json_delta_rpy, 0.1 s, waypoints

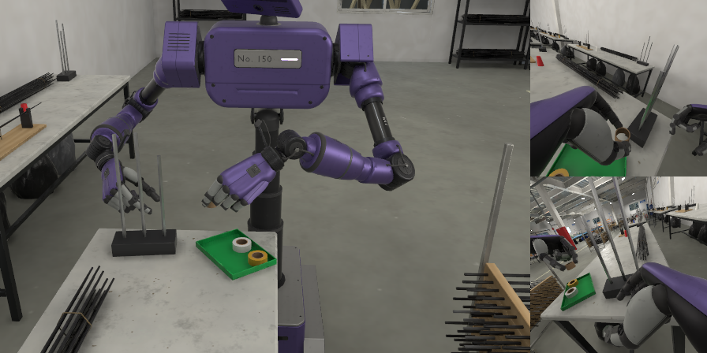R 377 -444 94, 7 79 -60, 100 -9 0, 51, tips 26 28 217, 26 135 220, 11 76 130, -17 70 116, -37 68 104. L 555 -180 203, -35 -58 -73, -86 51 0, 21, tips 26 -49 218, 27 -112 219, 12 -79 109, -18 -76 98, -39 -73 89. Camera 2173 21 978, -92 -1 -39, -2 100 1

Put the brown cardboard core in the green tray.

{"right": {"position": {"x": -0.6, "y": -0.4, "z": -0.7}, "rotation": {"roll": 0.0, "pitch": 0.0, "yaw": -0.1}, "thumb": {"thumb_x": 0.0, "thumb_y": -0.2, "thumb_z": 0.0}, "index": {"index_x": 0.1, "index_y": -1.3, "index_z": 0.0}, "middle": {"middle_x": 0.0, "middle_y": 0.2, "middle_z": -0.4}, "ring": {"ring_x": -0.2, "ring_y": 0.8, "ring_z": -0.6}, "little": {"little_x": 0.3, "little_y": 0.4, "little_z": -0.5}}, "left": {"position": {"x": -2.2, "y": 21.4, "z": -94.2}, "rotation": {"roll": -1.5, "pitch": 0.8, "yaw": -0.6}, "grip": 0.03, "thumb": {"thumb_x": 0.8, "thumb_y": -15.9, "thumb_z": -4.0}, "index": {"index_x": 2.1, "index_y": 15.5, "index_z": -3.9}, "middle": {"middle_x": -0.1, "middle_y": 0.5, "middle_z": 0.5}, "ring": {"ring_x": 0.0, "ring_y": 0.2, "ring_z": -0.4}, "little": {"little_x": 1.4, "little_y": 1.0, "little_z": 0.3}}}
